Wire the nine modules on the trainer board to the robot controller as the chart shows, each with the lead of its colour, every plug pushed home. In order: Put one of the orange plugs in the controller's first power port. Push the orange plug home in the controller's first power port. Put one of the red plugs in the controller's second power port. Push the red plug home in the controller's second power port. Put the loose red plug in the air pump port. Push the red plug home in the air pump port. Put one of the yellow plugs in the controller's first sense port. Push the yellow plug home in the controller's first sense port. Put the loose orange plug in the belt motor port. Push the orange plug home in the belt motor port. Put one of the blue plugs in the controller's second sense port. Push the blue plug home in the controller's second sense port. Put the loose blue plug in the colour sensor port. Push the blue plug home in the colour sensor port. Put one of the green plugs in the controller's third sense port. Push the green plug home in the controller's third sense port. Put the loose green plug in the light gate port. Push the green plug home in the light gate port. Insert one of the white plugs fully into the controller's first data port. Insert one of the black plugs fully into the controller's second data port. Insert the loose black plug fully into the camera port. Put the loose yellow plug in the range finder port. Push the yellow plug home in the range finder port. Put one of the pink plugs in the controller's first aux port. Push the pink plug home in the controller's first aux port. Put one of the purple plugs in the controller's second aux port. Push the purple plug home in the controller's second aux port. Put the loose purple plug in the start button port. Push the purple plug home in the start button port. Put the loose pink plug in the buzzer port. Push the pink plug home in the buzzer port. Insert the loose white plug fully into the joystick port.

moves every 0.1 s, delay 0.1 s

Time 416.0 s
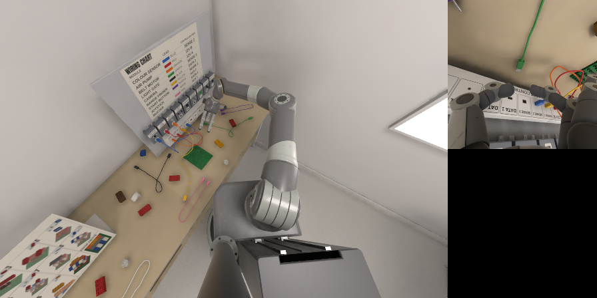C562 R465709426457590494499493400027t500473658i530623659m500524660r470624658e560618361 E496562

R501513500500501501500
R501523499500502501500
R501530499500502500500
R499533498500502500500
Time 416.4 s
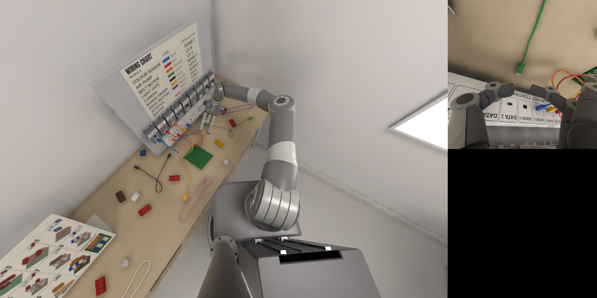C562 R466715426456590495498493400027t500473658i530623659m500524660r470624658e560621360 E496562

R497531498500502500500
R497523499500502500500e496517499
R497514500
R498507500
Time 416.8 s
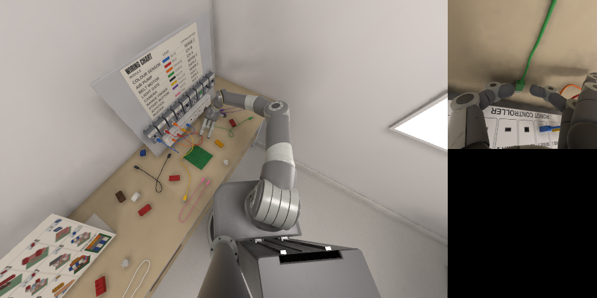C562 R465728425456590496495493400027t500473658i530623659m500524660r470624658e557629360 E496562

R499503500
hold
Rt500500501i500502498
hold
Ri500503497
Rt500504501i500502497m500496500
Ri500502498m500495500
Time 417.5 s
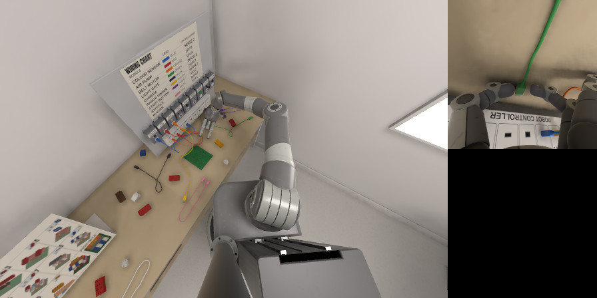C562 R464729425456590496495493400027t500474657i530623659m500524660r470624658e556630360 E496562

Rt500504501m500495500
Rt500503500m500495500
Rt500503500m500495500
Rt500503500m500495500
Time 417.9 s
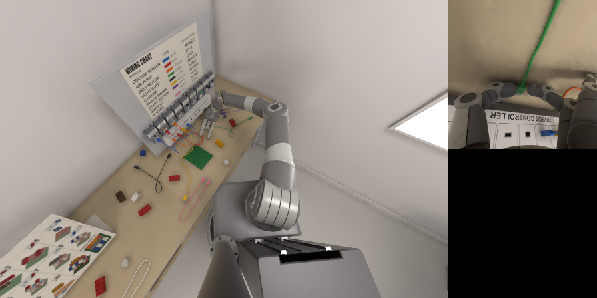C562 R464729425456590496495493400017t500478658i530622659m500518660r470624658e556630360 E496562

Rt500502499i500502498m500495498
Rt500509495i500499501m500484491r500498502
Rt500515491i500495504m500475484r500494505
Rt500517490i500492507m500474482r500490508
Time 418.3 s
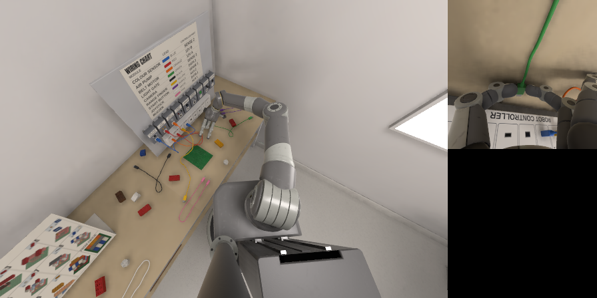C562 R464729425456590496495493400012t500479658i530622659m500515660r470623658e556630360 E496562

Ri500491507m500474483
Rt500517490r500492506
Rr500492505
Rt500517490i500492506r500492505
